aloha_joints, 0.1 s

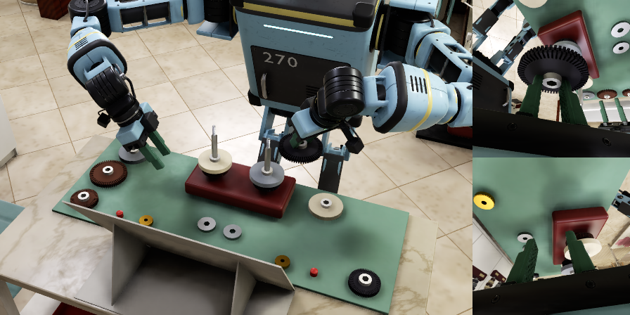R joints 110 56 -91 101 -65 72 -61, 479 -218 986, -10 48 -87, -98 -19 1, 40. L joints 115 38 -80 101 -58 88 -64, 425 97 1088, -31 -40 -86, 78 -63 1, 24. Torso joints 449. Camera 1331 299 1819, -71 -28 -65, -36 93 0
[2.000, 0.667, -1.396, 1.763, -1.014, 1.529, -1.112, 0.22, 1.924, 0.982, -1.596, 1.756, -1.141, 1.264, -1.061, 0.37, 0.449]

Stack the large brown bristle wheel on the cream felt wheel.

[2.023, 0.550, -1.399, 1.735, -1.003, 1.505, -1.078, 0.00, 1.890, 1.060, -1.612, 1.712, -1.132, 1.283, -1.188, 0.37, 0.450]
